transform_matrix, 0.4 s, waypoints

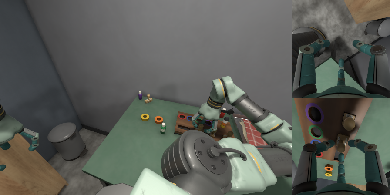R 15 -575 76, 8 -4 -100, 10 99 -3, 41, tips 0 -29 146, 24 14 146, -25 15 146. L 532 -41 183, 16 13 -98, 98 6 17, 67, tips 0 41 146, 36 -21 147, -36 -21 146. Base. Head -60 34. Camera 67 -80 533, 41 -72 -57, -87 -50 0
right matrix: -0.992 0.097 0.076 0.015 0.094 0.995 -0.037 -0.575 -0.079 -0.029 -0.996 0.076; gripper: 0.041; thumb: 0.000 -0.029 0.146; index: 0.024 0.014 0.146; middle: -0.025 0.015 0.146
left matrix: -0.081 0.984 0.156 0.532 0.989 0.061 0.133 -0.041 0.121 0.165 -0.979 0.183; gripper: 0.067; thumb: 0.000 0.041 0.146; index: 0.036 -0.021 0.147; middle: -0.036 -0.021 0.146
base: 0.000 0.000 0.000
head: -1.052 0.601

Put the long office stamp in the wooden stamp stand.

right matrix: -0.991 0.109 0.075 0.015 0.107 0.993 -0.040 -0.575 -0.079 -0.032 -0.996 0.080; gripper: 0.044; thumb: 0.000 -0.030 0.147; index: 0.026 0.015 0.147
left matrix: -0.081 0.984 0.156 0.533 0.989 0.061 0.132 -0.041 0.121 0.165 -0.979 0.183; thumb: 0.000 0.042 0.146
base: -0.001 0.000 0.000
